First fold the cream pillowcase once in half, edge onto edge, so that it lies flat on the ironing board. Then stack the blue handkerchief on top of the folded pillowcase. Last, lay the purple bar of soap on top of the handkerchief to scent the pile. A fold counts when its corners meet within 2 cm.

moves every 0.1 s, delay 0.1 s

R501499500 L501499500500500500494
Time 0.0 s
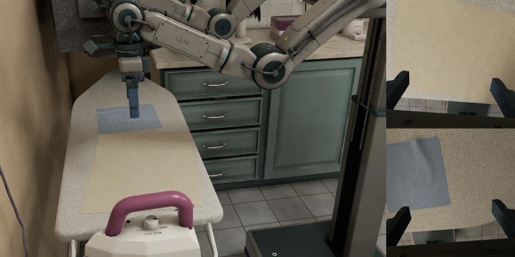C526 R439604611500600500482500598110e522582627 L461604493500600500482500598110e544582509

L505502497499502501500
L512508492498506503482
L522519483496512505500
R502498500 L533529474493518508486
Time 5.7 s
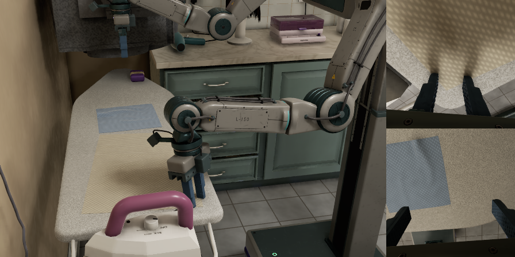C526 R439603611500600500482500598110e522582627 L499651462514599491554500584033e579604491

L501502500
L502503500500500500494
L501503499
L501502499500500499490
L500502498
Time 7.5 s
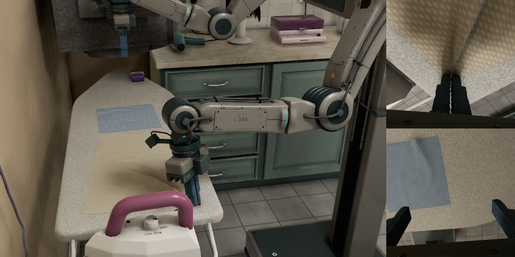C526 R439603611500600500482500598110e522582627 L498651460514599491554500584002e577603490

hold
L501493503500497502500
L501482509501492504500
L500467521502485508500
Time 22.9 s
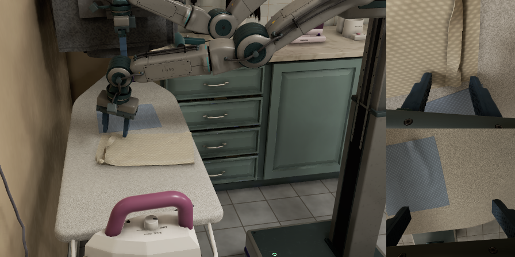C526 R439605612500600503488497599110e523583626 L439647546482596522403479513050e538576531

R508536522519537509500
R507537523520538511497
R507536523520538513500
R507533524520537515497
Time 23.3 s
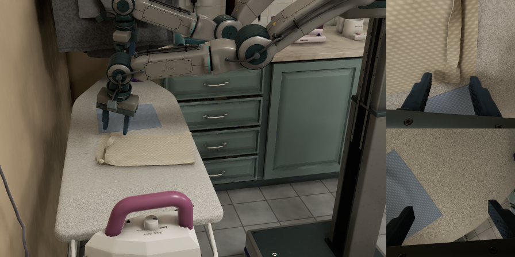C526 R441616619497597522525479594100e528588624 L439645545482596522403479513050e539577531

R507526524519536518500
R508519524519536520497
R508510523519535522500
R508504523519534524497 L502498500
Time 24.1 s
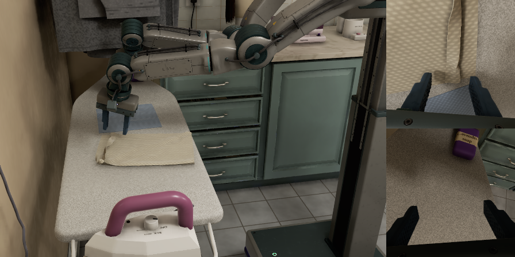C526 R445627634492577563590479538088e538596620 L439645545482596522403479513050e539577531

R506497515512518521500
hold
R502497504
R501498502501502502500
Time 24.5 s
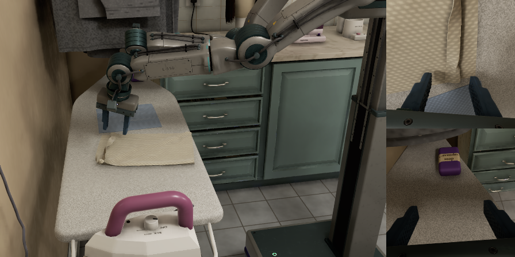C526 R446627639490565575599498515088e540598619 L439645545482596522403479513050e539577531

hold
hold
hold
hold
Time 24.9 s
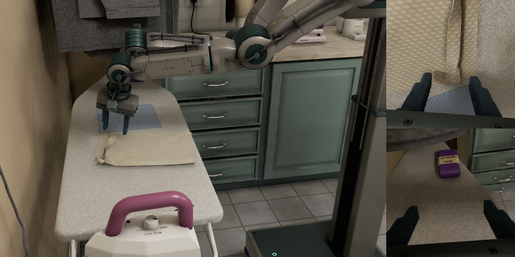C526 R446627639490565576599500513088e540598619 L439645545482596522403479513050e539576531

hold
Re498501499 L502498500e497498499
Re498504499 Le497502499
Re497507499 Le498506500
Re497510498 Le499511500
R501497499e496512498 L501497500e499513501
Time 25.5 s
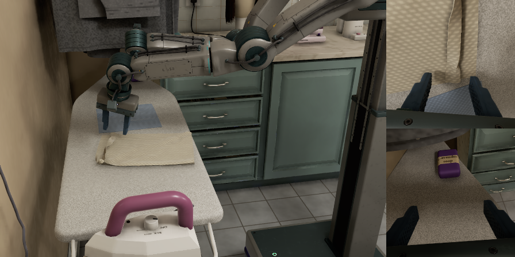C526 R446627639490565576599500513088e540599619 L439645545482596522403479513050e539578532

Re496514498 Le499516501
Re496516498 Le499518501
Re495518498 Le499520501
Re495520498 Le498522501
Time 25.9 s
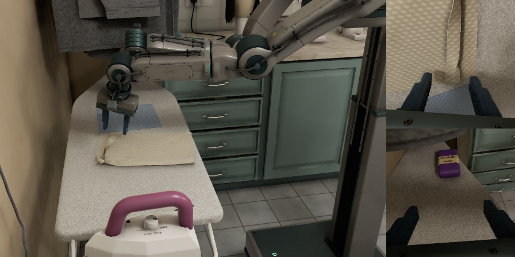C526 R446627639490565576599500513088e540603618 L439645545482596522403479513050e540584532

Re494522498 Le498524501
Re493523498 Le497525501
Re493523498 Le497525501
Re493523498 Le496524501
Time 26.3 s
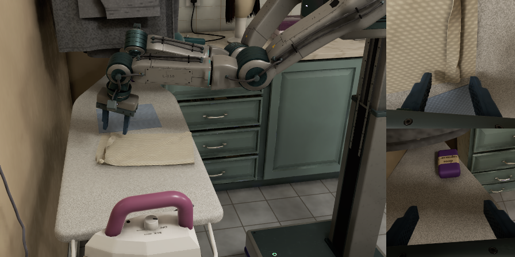C526 R446627639490565576599500513088e539610618 L439645545482596522403479513050e540592533

Re492522497 Le496523501
R502498500e492522497 Le495522501
Re492521497 Le495522500
Re491521498 Le494521500
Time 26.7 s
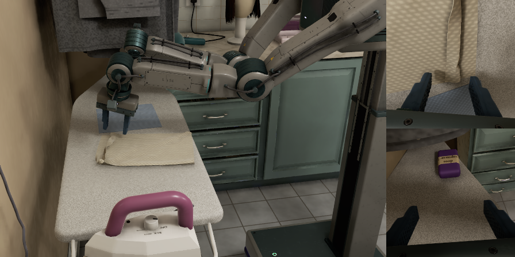C526 R446627639490565576599500513088e537617617 L439645545482596522403479513050e540600534

Re491520497 Le494521500
Re490520497 Le494520500
Re490520497 Le493520500
Re490520497 Le493520500
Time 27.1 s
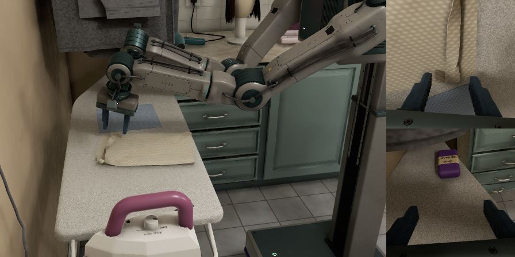C526 R446627639490565576599500513088e535624616 L439645545482596522403479513050e538608534

Re489520497 Le493519499
Re489518498 Le493518499
R501499500e490516498 Le493516499
Re492513498 L502499500e494513499
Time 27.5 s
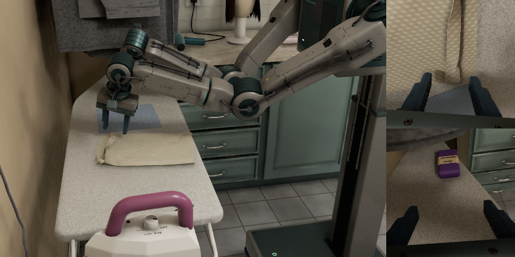C526 R446627639490565576599500513088e532631615 L439645545482596522403479513050e537615535

Re493511499 L502500500e495510499
Re494509499 Le495507499
hold
R501500500e496505499 Le496503498
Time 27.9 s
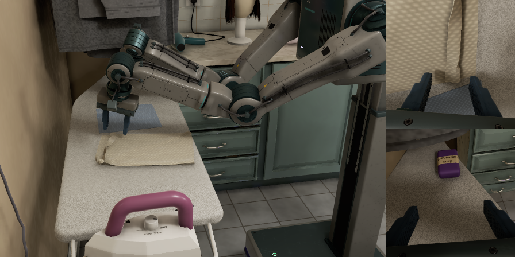C526 R446627639490565576599500513088e530635615 L439645545482596522403479513050e536619535

hold
hold
hold
hold
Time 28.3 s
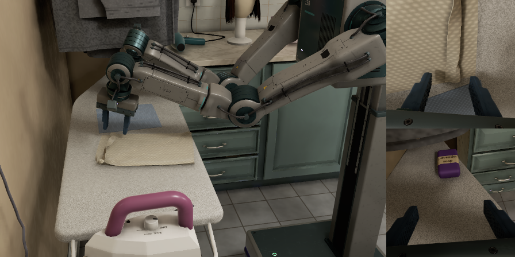C526 R446627639490564576599500513088e529636615 L439645545482596522403479513050e535620535

L499503498501497493500
L496508496501494487500
L493511495501493485500
L491512495501494488500
L489509497
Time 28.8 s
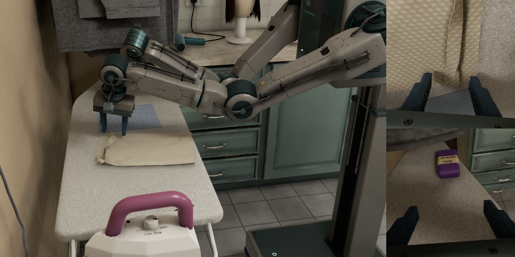C526 R446627639490565576599500513088e529636615 L438647545491597522401489509050e531614532

R502498500 L486503499
L484497499500499502500
L482493499500499507500
L481492498500499510500
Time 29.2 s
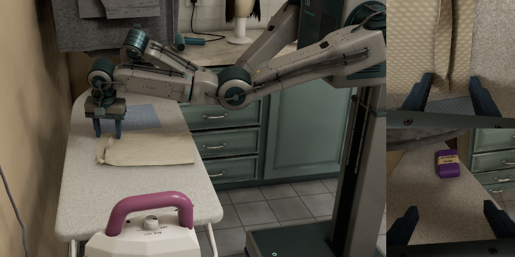C526 R446627639490564576599500513088e529636615 L433649544496597523400494506050e526604530

L480493498499499511500
L480493499499499511500
L481495499499499510500
L486496500500499508500
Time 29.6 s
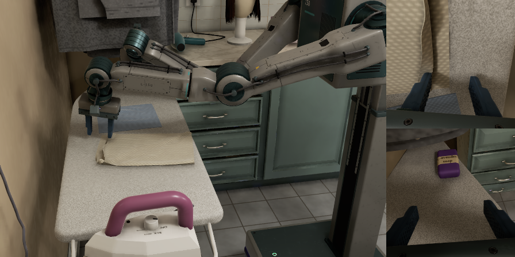C526 R446627639490564576599500513088e529636615 L427648544486596522401484505050e526601529

hold
hold
hold
hold
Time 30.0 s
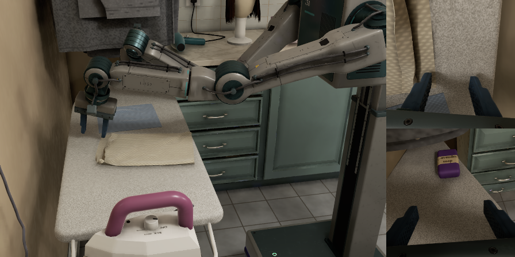C526 R446627639490565576599500513088e529636615 L423647544479595522403478504050e525600529

hold
L508494495499500499500
L514489488498499497497
L524489476495498493500
L532492466492497488500
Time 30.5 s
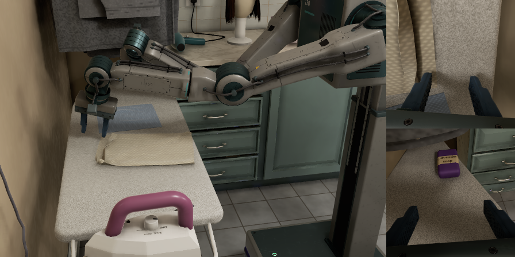C526 R446627639490565576599500513088e529636615 L424646543480596521402478504050e526602529

L533496463491497487500
L530499467491497487500
L520499478
hold
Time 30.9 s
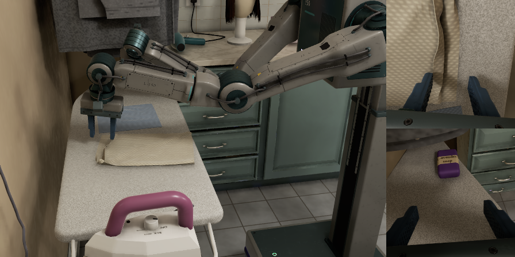C526 R447627639490564576599500513088e529636615 L433644532490599513401490502047e527606527

hold
L503499499499500499500
hold
hold
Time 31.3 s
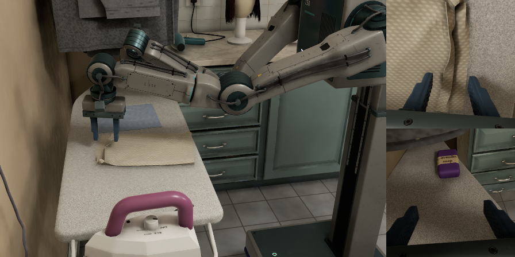C526 R446627639490564576599500513088e529636615 L435645530495599510400494502047e528607526

L501503499499500499500
L501508498497500498500
L500512498
L499514499496501498500
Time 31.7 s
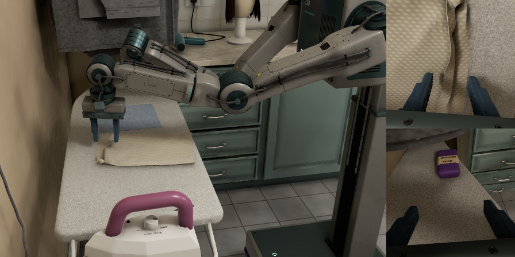C526 R447627639490564576599500513088e529636615 L435646529496600509400496502047e527606526

L496511500497501500500
L493507501497503501500
L490502502499505503500
L487498503499508505500
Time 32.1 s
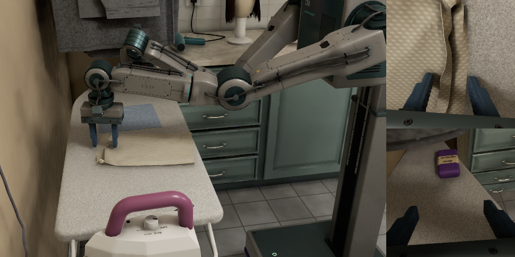C526 R446627639490564576599500513088e529636615 L434650529497600505400497503047e526603527

L487495505500511507500
L487494507500515508500
L489493510501517509500
L490494513501517510500
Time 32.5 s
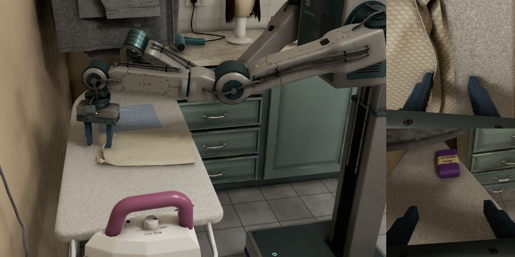C526 R446627639490564576599500513088e529636615 L429649530492600505401491513047e525599527

L494495515503514508500
L497496517503511506500
L500496517504509505500
L502497518504508504500
